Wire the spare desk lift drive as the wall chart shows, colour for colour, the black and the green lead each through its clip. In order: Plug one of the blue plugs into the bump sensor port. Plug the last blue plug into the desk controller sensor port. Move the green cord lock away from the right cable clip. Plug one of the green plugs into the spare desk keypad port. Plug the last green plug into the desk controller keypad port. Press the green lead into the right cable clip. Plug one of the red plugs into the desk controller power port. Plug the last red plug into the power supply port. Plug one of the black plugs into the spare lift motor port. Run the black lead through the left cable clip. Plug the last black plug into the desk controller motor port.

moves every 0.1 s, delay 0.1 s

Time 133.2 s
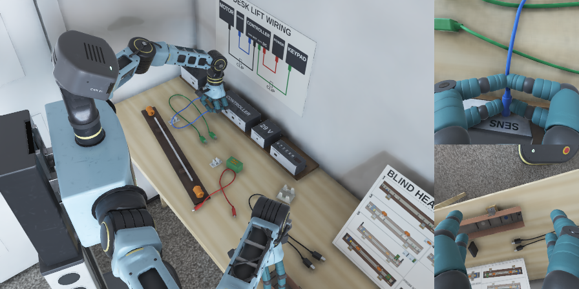C547 R529740369500600500462500593112t519434631i519566631m481566631r481434631e491683304 L497783558495598482435511575000t519505607i519495606m481490607r481511608e438700535

L501500500t500496496i500508493m500510492r500489491
Lt500506500i500496499m500500498r500500498
Lt500511501i500487502m500492501r500507501
Lt500512503i500486503m500491502r500508502
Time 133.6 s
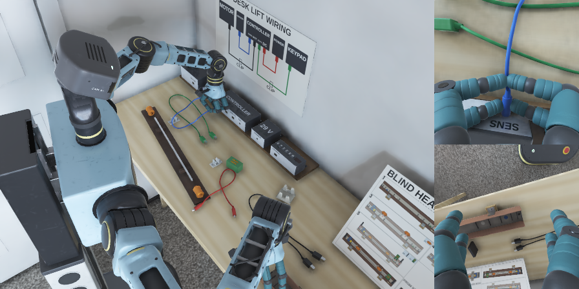C547 R529740369500600500462500593112t519434631i519566631m481566631r481434631e491683304 L497783558495598482435511575000t519508606i519493606m481489607r481512608e437699535

Lt500511503i500487503m500491503r500508502
Lt500505501i500494501m500492502r500504501
Li500499500m500493502
L502498499m500493501
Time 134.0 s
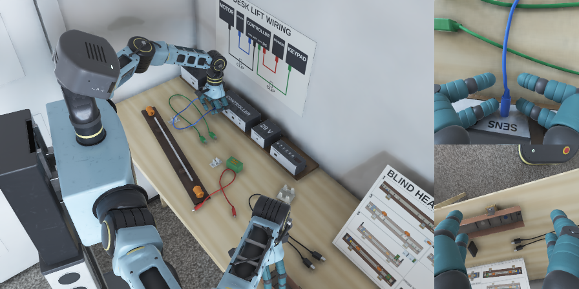C547 R529740369500600500462500593112t519434631i519566631m481566631r481434631e491683304 L496783558495598482435511575024t519519609i519480609m481482609r481519609e437699535

L501491499i500501500
L499482497
L494470494502499501500
L486459489505500500500
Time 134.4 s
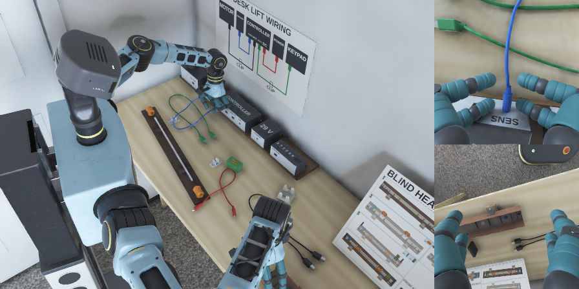C547 R530740369500600500463500593112t519434631i519566631m481566631r481434631e491683303 L497780557495598482434511575022t519519609i519481609m481477610r481519609e436698536

L476449482509500498500m500502500
L470444477512500496500m500504500
L469448476513500496500
L474457479511500497500
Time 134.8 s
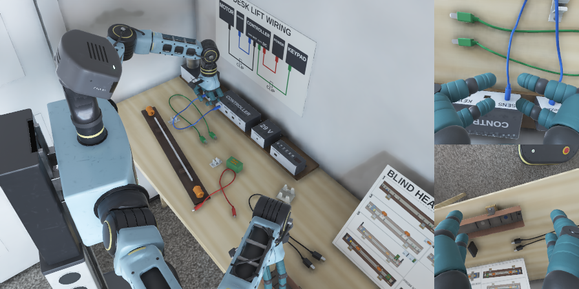C547 R529740369500600500463500593112t519434631i519566631m481566631r481434631e490683303 L492767554497599490434506575022t519519609i519481609m481478610r481519609e422690540

L483472485507500498500
hold
hold
hold
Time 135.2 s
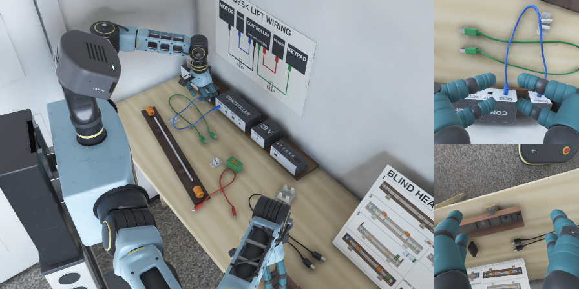C547 R529740369500600500462500593112t519434631i519566631m481566631r481434631e491683303 L485756548500600500435500576022t519519609i519481609m481480609r481519609e410688540

hold
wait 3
L499499500t500505507i500495507m500495507r500505507
Lt500519518i500480518m500481518r500519518
Lt500534521i500464521m500464521r500536521
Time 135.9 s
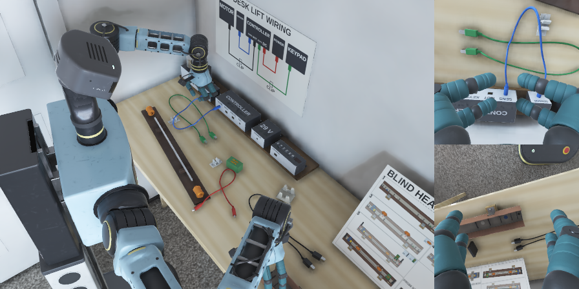C547 R529740369500600500462500593112t519434631i519566631m481566631r481434631e491683303 L485756548500600500435500576024t519520610i519480610m481480611r481520610e410688540

Lt500539515i500463516m500463516r500537516
Lt500526506i500469507m500470506r500531506
Lt500512500i500483501
Lt500505499
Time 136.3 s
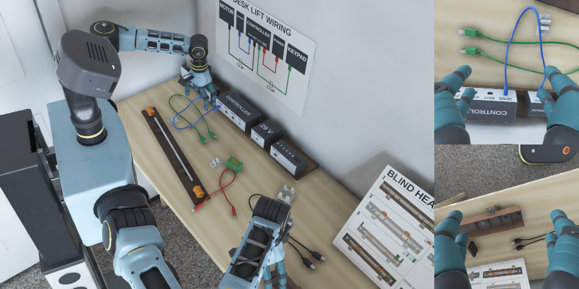C547 R529740369500600500462500593112t519434631i519566631m481566631r481434631e490683303 L485756549500600500435500576103t518561632i519442632m481442632r481558632e410688540

hold
L500499498501502500500t500496500i500505500m500505500r500494500
L503499490501508500500t500489500i500511500m500511500r500488500
L507499481500516500500t500489500i500511500m500511500
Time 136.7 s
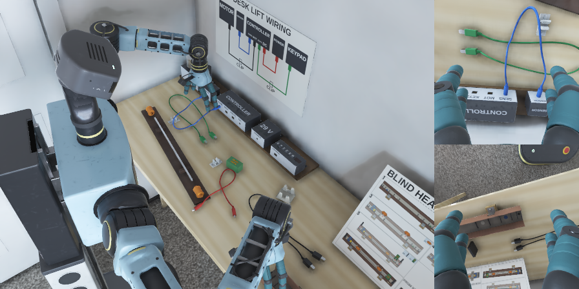C547 R529740369500600500462500593112t519434631i519566631m481566631r481434631e490683303 L485756549500600500435500576112t518565631i519435632m481435631r481565631e410688540

L514499468500526500500t500490499i500510499m500510499r500489499
L519498458500535500500t500490499i500510499m500510499r500489499
L523498451500540500500t500489500i500510500m500511500r500489500e526493498
L524498448500543500500t500488500i500511500m500512500r500488500
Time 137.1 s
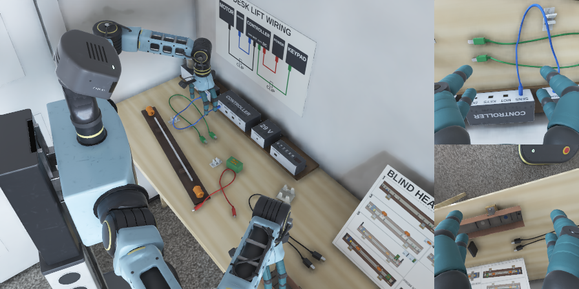C547 R529740369500600500462500593112t519434631i519566631m481566631r481434631e490683303 L489756541500600500454500589086t518550631i519449631m481449631r481551631e413688540

L525498448500544500500t500488500i500512500m500512500r500487500
L526497448500544500500t500489500i500511500m500511500r500488500
L527497448499544500500t500495500i500510500m500505500r500495500
L528498448499544500500t500496500i500505500m500505500r500495500
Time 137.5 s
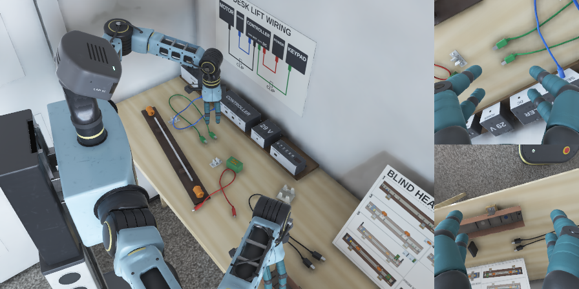C547 R529740369500600500462500593112t519434631i519566631m481566631r481434631e490683303 L497755525500600501499499600058t519536631i519461631m481462631r481537631e423685539

L529498447499544500500t500499500i500501500m500502500r500498500
L530500447500543500500t500493499i500509499m500511499r500489499e544494483
L530511445500537499500t500499500i500502500m500503500r500498500
L529522446500529499500m500501500
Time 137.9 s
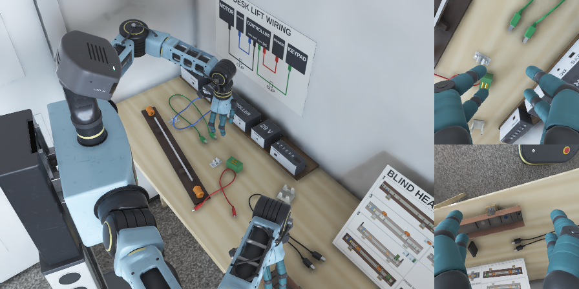C547 R529740369500600500462500593112t519434631i519566631m481566631r481434631e490684303 L506755509499600500545500589049t519532631i519467631m481467631r481532631e436684535

L524530453499519499500i500498500
L518530463
L510522477
L504513488
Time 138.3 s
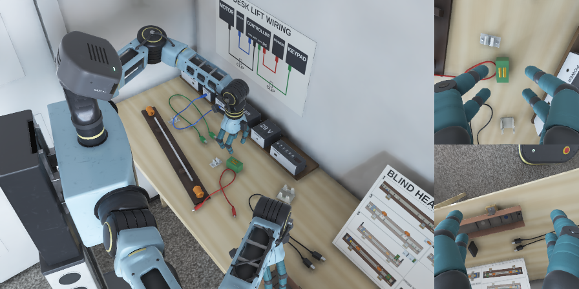C547 R530740369500600500462500593112t519434631i519566631m481566631r481434631e490684303 L515762494499600500567500575047t519532631i519468631m481468631r481531631e450686529

hold
hold
hold
hold
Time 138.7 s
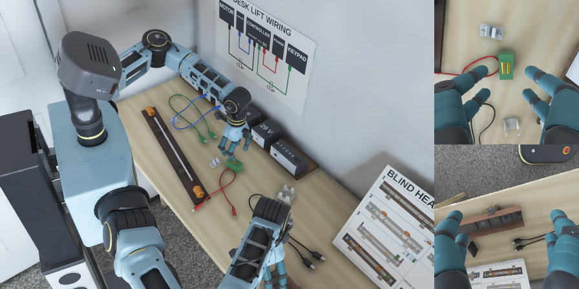C547 R529740369500600500462500593112t519434631i519566631m481566631r481434631e490684303 L516765490500600500567500574048t519532631i519468631m481468631r481531631e452688527

L499508501500499500500
L500516500
L500527500500498500500
L500532500500497500500
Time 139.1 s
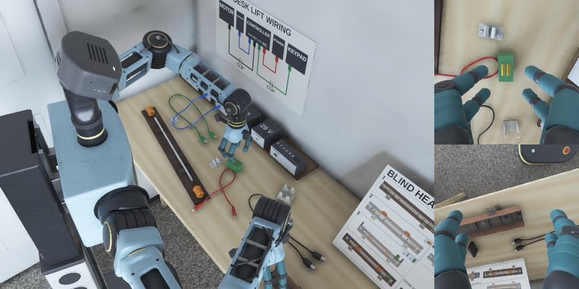C547 R529740369500600500462500593112t519434631i519566631m481566631r481434631e490684303 L516768490500600500567500575048t519532631i519468631m481468631r481531631e453689527

L500532500
L499527500
L499522500
L498517500
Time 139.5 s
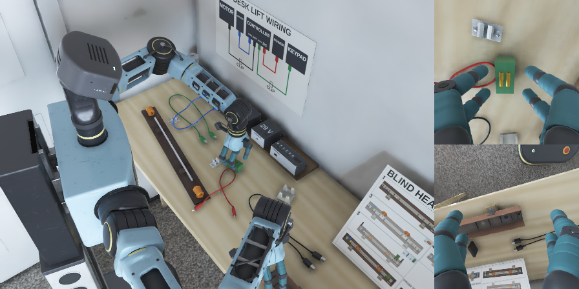C547 R529740369500600500462500593112t519434631i519566631m481566631r481434631e490684303 L517778490499600500565501576048t519532631i519468631m481468631r481531631e455694525

L499511500
L499506500
hold
hold
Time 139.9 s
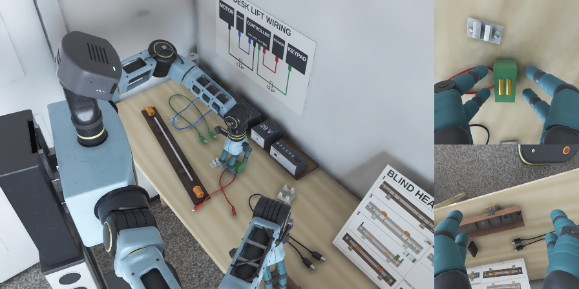C547 R529740369500600500462500593112t519434631i519566631m481566631r481434631e490684303 L517782490500600500565500576048t519532631i519468631m481468631r481531631e455696525

hold
Lt500495500i500505500m500505500r500495500
hold
Lt500495500i500505500m500505500r500495500
Lt500495500i500505500m500505500r500495500
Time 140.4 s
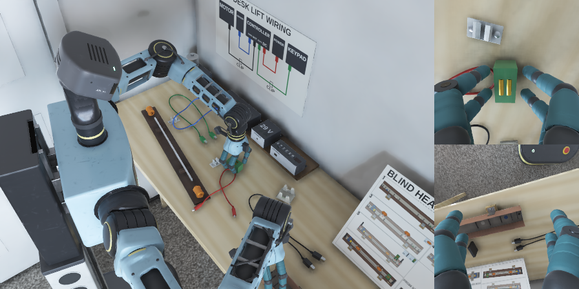C547 R529740369500600500462500593112t519434631i519566631m481566631r481434631e490684303 L516782490500600500565500576040t519528631i519472631m481472631r481528631e455696525

Lt500495500i500505500m500505500r500495500
Lt500495500i500505500m500505500r500495500
Lt500495500i500505500m500505500r500495500
Lt500495500i500505500m500505500r500495500
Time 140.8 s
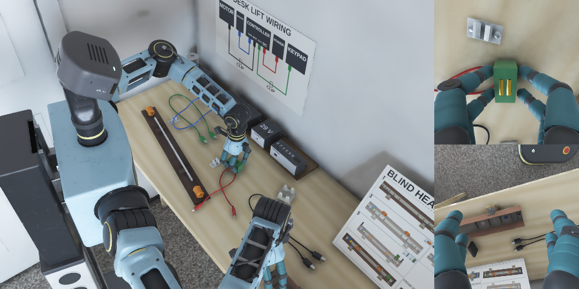C547 R529740369500600500462500593112t519434631i519566631m481566631r481434631e490684303 L516782490500600500565500576029t519522631i519477631m481477631r481523631e455696525

Lt500495500i500505500m500505500r500495500
Lt500499500i500502500m500502500r500499500
Lt500495498i500508497m500508497r500493497
Lt500491496i500514495m500514495r500487495
Lt500488495i500518493m500517493r500483493
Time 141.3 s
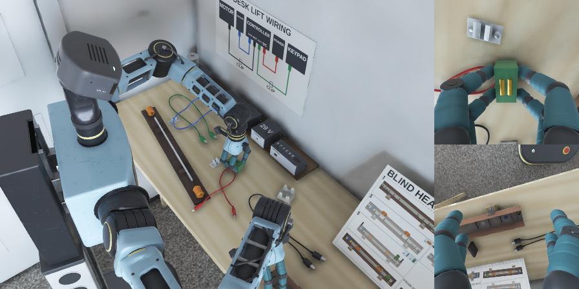C547 R529740369500600500462500593112t519434631i519566631m481566631r481434631e490684303 L516782490500600500565500576025t519520632i519479632m481479632r481520631e455696525

Lt500489496i500517494r500484494
hold
hold
L499489500m500516494
L501479500500502500500
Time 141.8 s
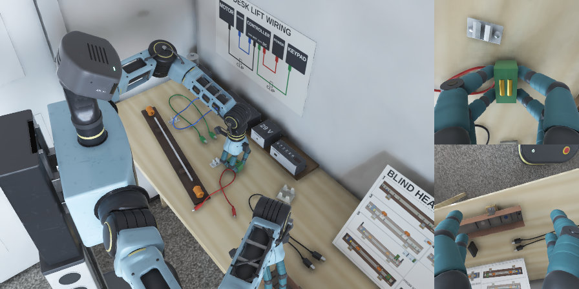C547 R529740369500600500462500593112t519434631i519566631m481566631r481434631e490684303 L516782490500600500565500576023t519518631i519480631m481480631r481519631e455696525

L508473497500511500500
L517475495500522500500
L525482492501533500500
L531490490500539500500
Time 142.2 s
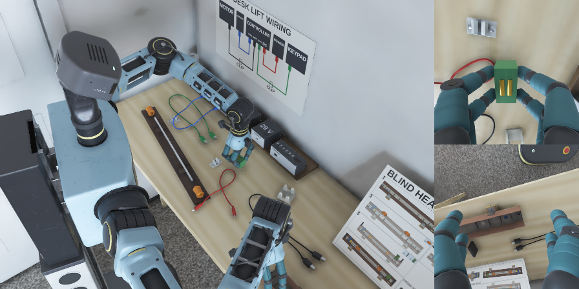C547 R529740369500600500462500593112t519434631i519566631m481566631r481434631e490684303 L520775490500600500574500567023t519518631i519480631m481480631r481519631e456693524

L534496488500543500500
L535499487500543499500
L532504487500540499500
L527510489500535499500
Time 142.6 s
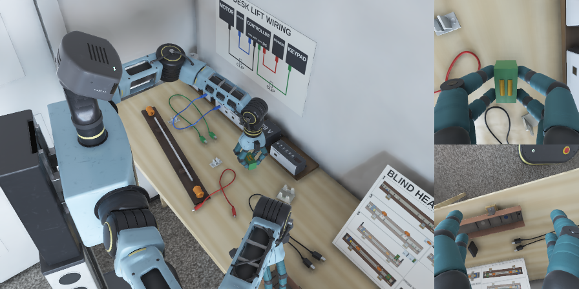C547 R529740369500600500462500593112t519434631i519566631m481566631r481434631e490684303 L530773486499600500596501528023t519518631i519480631m481480631r481519631e463694517

L518517492500524499500
L510520496
L503518499
L500513500
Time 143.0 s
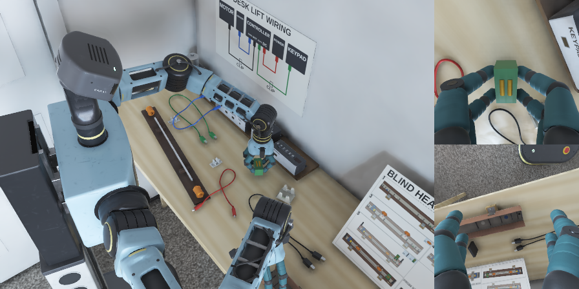C547 R530740369500600500462500593112t519434631i519566631m481566631r481434631e490684303 L536778483499600500600501503023t519518631i519480631m481480631r481519631e468698510

L499509500
L499507500
hold
hold
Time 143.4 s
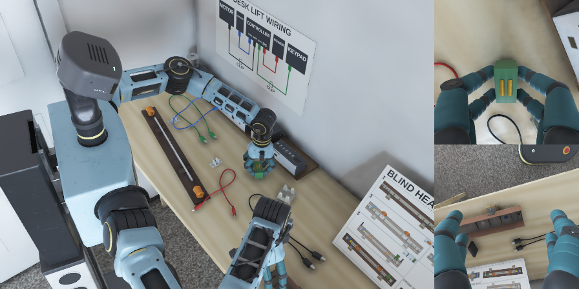C547 R529740369500600500462500593112t519434631i519566631m481566631r481434631e490684303 L537781483500600500600500502023t519518631i519480631m481480631r481519631e469700509

hold
hold
Lt500493498i500513496m500512496r500488497
Lt500498499i500504499m500504499r500496499
Lt500501500i500499500m500499500r500501500
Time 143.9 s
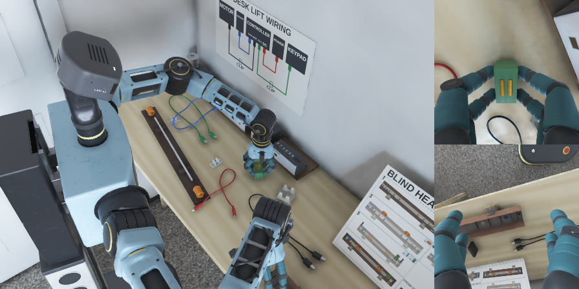C547 R529740369500600500462500593112t519434631i519566631m481566631r481434631e490684303 L537782483500600500600500502023t519519631i519480631m481480631r481519631e469701509

Lt500503500i500497500m500497500r500503500
Lt500505500i500495500m500495500r500505500
Lt500509500i500491500m500491500r500509500
Lt500507500i500494500m500493500r500507500
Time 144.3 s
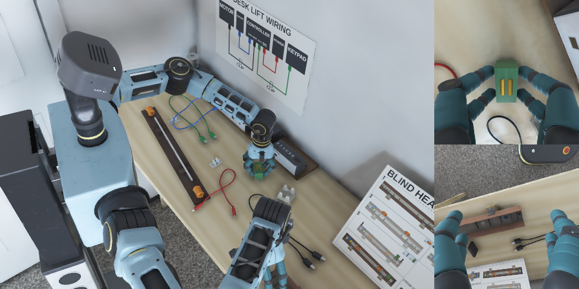C547 R529740369500600500462500593112t519434631i519566631m481566631r481434631e490684303 L537782483500600500600500502031t519523631i519476631m481476631r481523631e469701509

Lm500496500
L499498501
L499489501
L498479500e500486503
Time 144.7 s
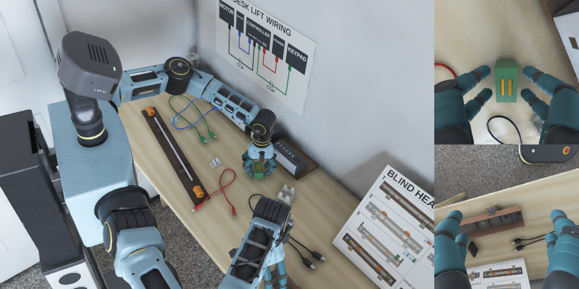C547 R529740369500600500462500593112t519434631i519566631m481566631r481434631e490684303 L537782483500600500600500502042t519529631i519471631m481471631r481529631e469701509

L498468500
L498460500
L499449501
L499440501
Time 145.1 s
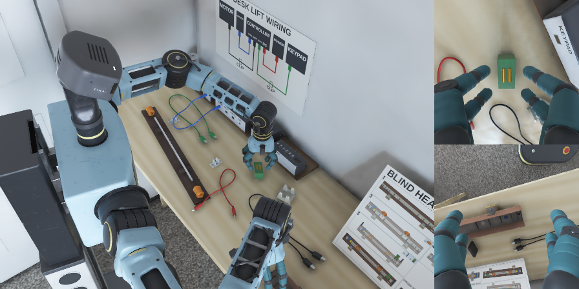C547 R529740369500600500462500593112t519434631i519566631m481566631r481434631e490684303 L536772483500600500600500503042t519529631i519471631m481471631r481529631e468696511

L499440500
L498448500
L498465500
hold
